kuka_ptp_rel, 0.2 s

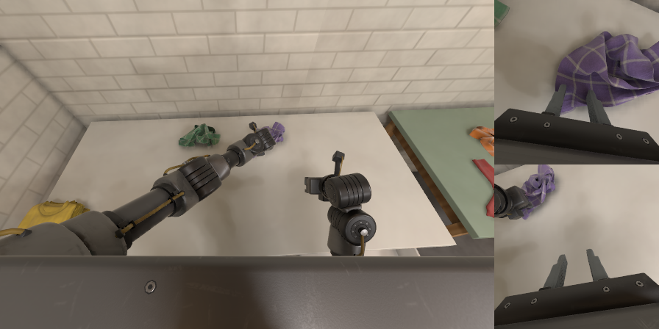R joints -7 -8 4 140 -19 -100 11, 411 -231 961, 53 0 -85, 0 -100 0, 38. L joints 47 -16 -54 32 -6 -60 69, 666 -42 817, 48 9 -87, 18 -98 0, 39. Torso joints 845. Base. Head 0 57. Camera 119 0 1527, 54 0 -84, 0 -100 0

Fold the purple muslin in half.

R: PTP_REL {A1 0.09, A2 0.00, A3 0.03, A4 -0.13, A5 0.08, A6 0.00, A7 -0.09}
L: PTP_REL {A1 0.41, A2 -0.56, A3 0.04, A4 -1.97, A5 0.25, A6 1.35, A7 -0.17}
L: GRIP(34.1)
